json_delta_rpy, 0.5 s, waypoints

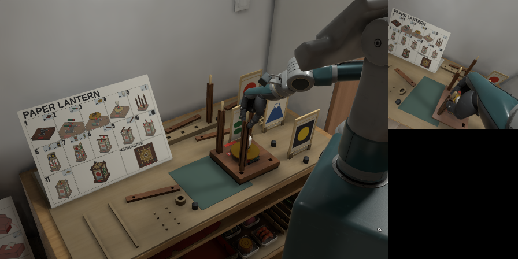R 398 -399 236, 12 27 -96, 90 -43 0, 5, tips 15 32 124, 16 59 125, 6 45 62, -10 43 56, -22 42 51. Base. Camera 28 486 881, 43 -69 -58, -85 -53 0

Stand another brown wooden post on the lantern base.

{"arm": {"position": {"x": -0.5, "y": -1.5, "z": -3.5}, "grip": 0.00, "thumb": {"thumb_x": 1.6, "thumb_y": 10.7, "thumb_z": -3.5}, "index": {"index_x": 1.3, "index_y": -10.3, "index_z": -3.7}, "middle": {"middle_x": 0.0, "middle_y": 0.0, "middle_z": -0.1}, "ring": {"ring_x": -0.2, "ring_y": 0.4, "ring_z": -0.3}, "little": {"little_x": 0.8, "little_y": -1.0, "little_z": 0.9}}}
